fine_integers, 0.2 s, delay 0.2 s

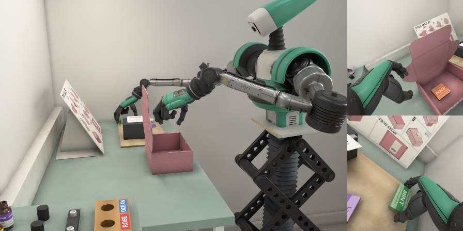R 614 -520 884, 1 0 -100, 100 4 1, 88, tips 15 -4 125, 24 99 126, 6 98 125, -10 40 65, -21 39 59. L 502 212 1074, 8 -38 -92, -98 16 -15, 44, tips 14 -18 124, 24 -76 125, 6 -76 125, -10 -40 67, -21 -39 60. Base. Camera 685 1295 1377, -17 -95 -25, -98 18 -1
61416,-52045,88410,21685,22616,65,8766,1480,-424,12456,2396,9871,12564,634,9812,12514,-950,4030,6548,-2133,3923,5936,50166,21190,107360,18596,-22446,5173,4351,1445,-1758,12448,2388,-7608,12525,604,-7611,12540,-1010,-4037,6650,-2102,-3887,5975,0,0,0

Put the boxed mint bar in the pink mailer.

61434,-52020,88436,21676,22625,67,7479,1478,233,12444,2392,9227,12566,632,9034,12513,-955,4024,6523,-2085,3948,5856,50172,21190,107364,18596,-22447,5174,4386,1459,-1735,12449,2386,-7625,12527,601,-7628,12544,-1017,-4041,6625,-2067,-3878,5985,-6,-6,0
